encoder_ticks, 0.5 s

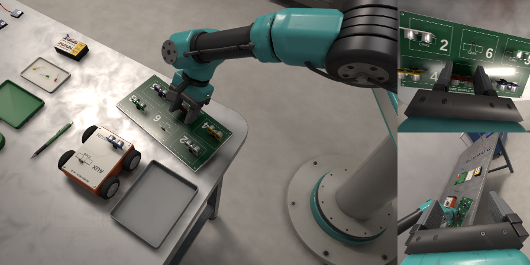R joints 24 15 135 151 50 29, 548 -321 280, 98 6 -20, -7 -83 -56, 94. L joints -21 66 68 124 -54 99, 716 -44 43, 33 31 -89, 69 -72 0, 44. Camera 706 460 783, -3 -51 -86, -100 6 0
2318,2213,3586,3762,2622,2375,94,1808,2803,2827,3459,1428,3178,44

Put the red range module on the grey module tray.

2318,2213,3586,3762,2622,2375,94,1803,2785,2829,3470,1416,3165,34
